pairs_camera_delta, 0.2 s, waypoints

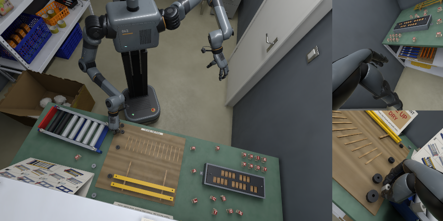R -336 128 1180, -9 42 90, -4 90 -43, 10, tips 16 34 124, 25 61 124, 6 61 125, -13 40 65. L 318 -249 1099, -9 43 90, -67 -69 26, 96, tips 17 13 122, 29 -106 123, 6 -107 125, -18 -107 121. Base. Camera 1178, 9 -43 -90

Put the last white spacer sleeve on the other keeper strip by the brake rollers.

R: position x=+0 y=-11 z=-22 grip=-10 thumb thumb_x=+1 thumb_y=+9 thumb_z=-2 index index_x=+0 index_y=-4 index_z=-1 middle middle_x=+0 middle_y=-4 middle_z=-1 ring ring_x=+0 ring_y=+0 ring_z=-3 | L: position x=+0 y=+0 z=+0 | base forward=+0 left=+0 turn_left=+0.0
